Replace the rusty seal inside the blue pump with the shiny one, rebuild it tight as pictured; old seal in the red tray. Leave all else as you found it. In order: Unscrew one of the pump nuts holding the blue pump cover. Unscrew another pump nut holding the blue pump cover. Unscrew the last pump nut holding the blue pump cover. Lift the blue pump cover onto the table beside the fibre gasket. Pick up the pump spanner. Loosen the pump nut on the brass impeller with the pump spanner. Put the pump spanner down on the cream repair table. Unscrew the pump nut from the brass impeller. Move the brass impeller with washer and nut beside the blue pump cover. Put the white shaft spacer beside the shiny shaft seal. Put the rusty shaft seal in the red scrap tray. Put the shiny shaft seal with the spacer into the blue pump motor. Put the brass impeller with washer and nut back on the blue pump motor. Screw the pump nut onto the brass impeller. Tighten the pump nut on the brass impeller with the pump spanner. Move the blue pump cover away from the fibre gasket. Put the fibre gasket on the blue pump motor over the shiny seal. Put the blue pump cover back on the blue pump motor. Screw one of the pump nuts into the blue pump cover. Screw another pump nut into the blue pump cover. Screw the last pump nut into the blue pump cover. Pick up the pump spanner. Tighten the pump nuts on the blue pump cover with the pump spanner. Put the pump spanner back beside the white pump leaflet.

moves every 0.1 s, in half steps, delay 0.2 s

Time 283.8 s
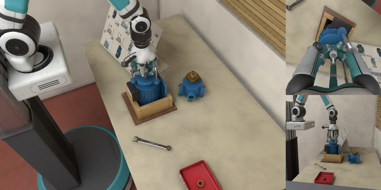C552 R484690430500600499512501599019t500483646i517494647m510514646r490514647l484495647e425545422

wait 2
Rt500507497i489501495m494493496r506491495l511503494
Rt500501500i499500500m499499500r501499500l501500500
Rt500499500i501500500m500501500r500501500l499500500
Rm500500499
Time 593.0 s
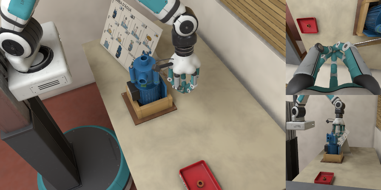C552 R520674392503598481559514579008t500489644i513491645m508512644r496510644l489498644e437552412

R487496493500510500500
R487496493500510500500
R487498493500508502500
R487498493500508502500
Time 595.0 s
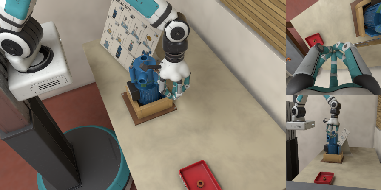C552 R509674386496598481582514556008t500489644i513491645m508512644r496509644l489498644e433549409

R484498496500510502500
R486498497500510502500
R486498497500508500500
R484496496500508500500
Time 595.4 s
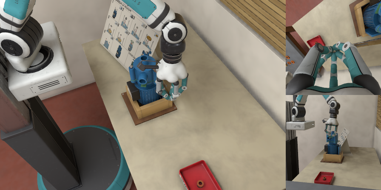C552 R507674385495598481585514551008t500489644i513491645m508512644r496509644l489498644e432548409

R484496496500508502500
R486498497500510502500
R486500497500510502500
R484498496500508502500
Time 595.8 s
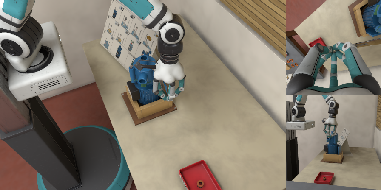C552 R505674384494598481588514545008t500489644i513491645m508512644r496509644l489498644e430548409

R484498496500508500500
R484498498502508500500
R484498498501510502500
R484498498500510502500
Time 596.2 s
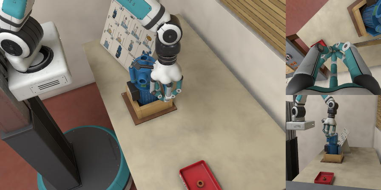C552 R502674384493598481591514540008t500489644i513491645m508512644r496509644l489498644e429547409

R484498498500508502500
R484498498500508502500
R484498498500510502500
R484498498500510500500
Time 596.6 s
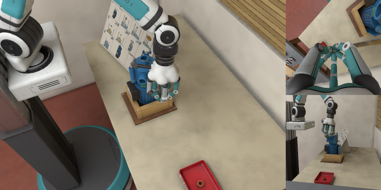C552 R500674383492598482593514534008t500489644i513491645m507512644r496509644l489498644e428547409

R484498498502508500500
R484498498501508502500
R484498500500510502500
R484498500500510502500
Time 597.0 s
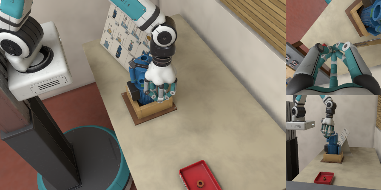C552 R497674383491598483595514528008t500489644i513491645m508512644r496510644l489498644e427546409

R484498500500508502500
R484498500501508502500
R484498500501508502500
R484498500500510502500
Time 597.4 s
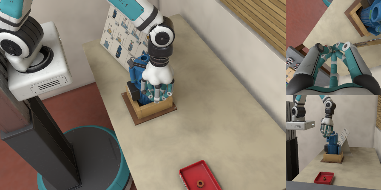C552 R495674383490598483597514522008t500489644i513491645m508512644r496510644l489498644e426545409

R484498500500510502500
R483498502501508502500
R483498502502508500500
R483498502500510500500
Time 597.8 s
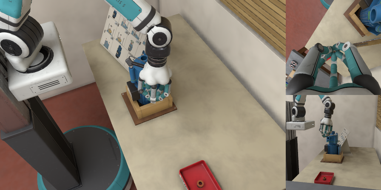C552 R493674383488598484598514515008t500489644i513491645m508512644r496510644l489498644e425545409

R483498502500510502500
R487498501
hold
hold
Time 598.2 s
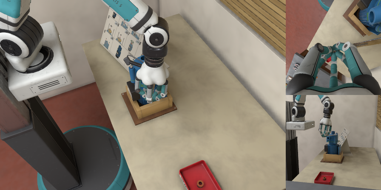C552 R490674384488598484599514509008t500489644i513491645m508512644r496510644l489498644e423544409

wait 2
R500498498501494502500
R509498496501490502500
R511498490500490500500
R510498486500492500500
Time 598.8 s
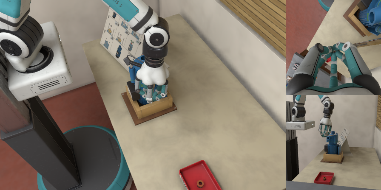C552 R491674384488598484598514511008t500489644i513491645m507512644r496509644l489498644e424544409

R506496483
R502492482
R501480488
R501466496
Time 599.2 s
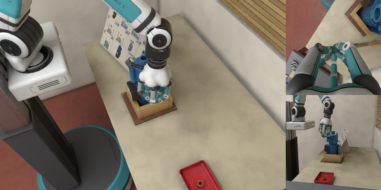C552 R493673381488598484598515516008t500489644i513491645m507512644r496509644l489498644e425545408

R501456504502496500500
R503454513502490499500
R512464534504474499500
R522476555506458499500
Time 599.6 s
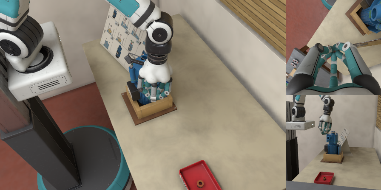C552 R493666380488598484597514518008t500489644i513491645m507512644r496509644l489498644e422543408

R529482573508446500500
R533482582508438500500
R534484587506436499500
R534484587507436498500
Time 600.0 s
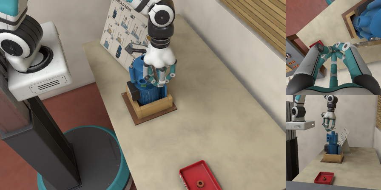C552 R499661393494599486586513549008t500489644i513491645m507512644r496509644l489498644e419542412

R536486587507436498500
R536490587505436497500
R534496587503436497500
R535498585503436497500
